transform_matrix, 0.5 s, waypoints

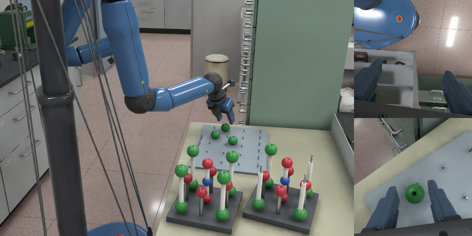R 529 -6 68, 42 32 -85, 61 -79 0, 47. L 196 216 148, 0 0 -100, 54 84 0, 94. Base. Camera -114 -1432 761, 27 87 -41, 96 -29 0
right matrix: 0.670 0.613 0.419 0.529 0.523 -0.790 0.320 -0.006 0.527 0.005 -0.850 0.068; gripper: 0.047
left matrix: -0.844 0.536 0.001 0.196 0.536 0.844 -0.002 0.216 -0.002 -0.001 -1.000 0.148; gripper: 0.094
base: 0.000 0.000 0.000

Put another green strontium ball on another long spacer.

right matrix: 0.670 0.614 0.418 0.530 0.524 -0.789 0.320 -0.007 0.526 0.004 -0.850 0.030
